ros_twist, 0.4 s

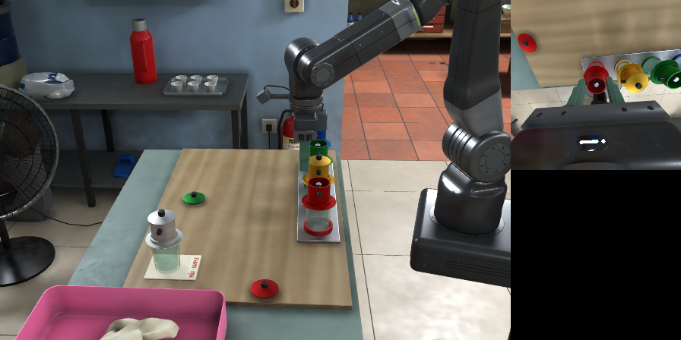R 414 144 196, 0 0 -100, 25 -97 0, 38. Base. Camera 151 1195 748, 30 -83 -47, -95 -33 -2

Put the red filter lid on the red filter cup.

twist: {linear: {x: 0.017, y: 0.215, z: -0.062}, angular: {x: 0.00, y: 0.00, z: 0.00}}
gripper: {position: 0.038}
cmd_vel: {linear: {x: 0.000, y: 0.000}, angular: {z: 0.000}}
